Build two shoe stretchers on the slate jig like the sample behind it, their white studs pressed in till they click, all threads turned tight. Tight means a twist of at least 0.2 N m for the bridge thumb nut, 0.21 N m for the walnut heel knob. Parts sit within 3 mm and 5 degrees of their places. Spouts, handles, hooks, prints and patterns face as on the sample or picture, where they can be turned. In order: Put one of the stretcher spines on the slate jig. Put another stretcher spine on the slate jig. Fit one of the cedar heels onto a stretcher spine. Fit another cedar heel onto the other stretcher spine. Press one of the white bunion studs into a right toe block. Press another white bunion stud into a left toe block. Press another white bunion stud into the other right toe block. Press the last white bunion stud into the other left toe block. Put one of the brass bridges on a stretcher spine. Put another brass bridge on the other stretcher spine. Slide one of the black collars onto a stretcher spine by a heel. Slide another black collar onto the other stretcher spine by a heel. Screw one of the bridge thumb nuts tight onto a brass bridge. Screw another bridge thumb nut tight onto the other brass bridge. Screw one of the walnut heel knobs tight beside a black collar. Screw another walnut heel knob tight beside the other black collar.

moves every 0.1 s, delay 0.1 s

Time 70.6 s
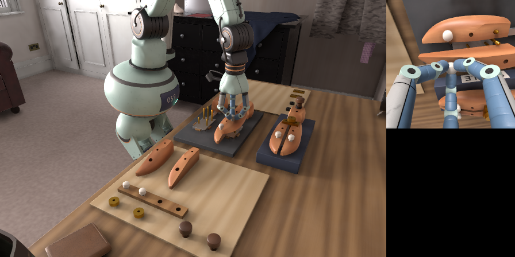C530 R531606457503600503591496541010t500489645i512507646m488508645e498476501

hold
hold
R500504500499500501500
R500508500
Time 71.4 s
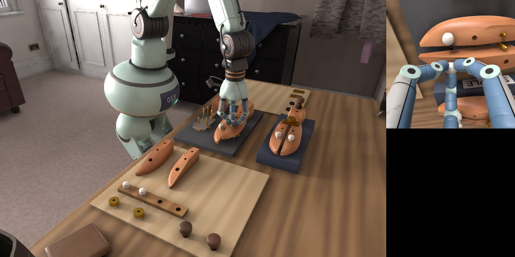C530 R531612457502600503591497541010t500489645i512507646m488508645e500480499

R500511501
R500506500
R500503500
hold
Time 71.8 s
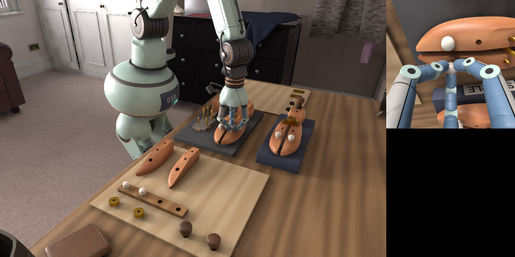C530 R531617457502600503591497541010t500489645i512506646m488508645e502482497

hold
Rt500511494i484492490m515490491
Rt500504498i494497497m505497497
Rt500499500i501500500m499500500
Rt500497500i503501500m497502500
Rt500495500i504502500m496502500
Rt500491500i506504500m493504500
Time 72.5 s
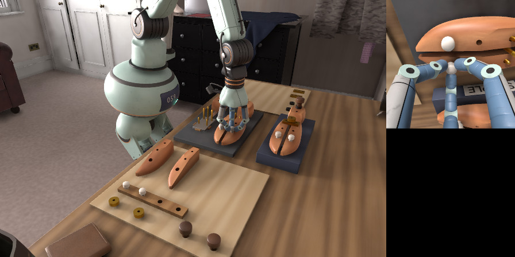C530 R531617457502600503591497541015t500486646i514507646m486509646e502482497

Rt500493501m495502501
hold
R500498500t500498501
R499490500
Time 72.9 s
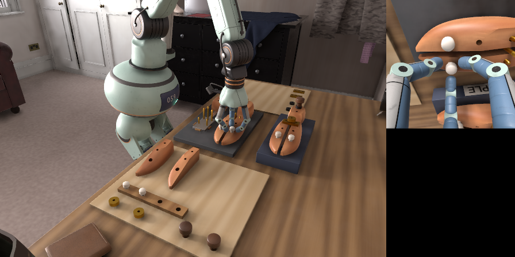C530 R531617457502600503591497541029t500478646i520511646m481512646e502482497

R496481497
R486480486
R475484474
R468492466
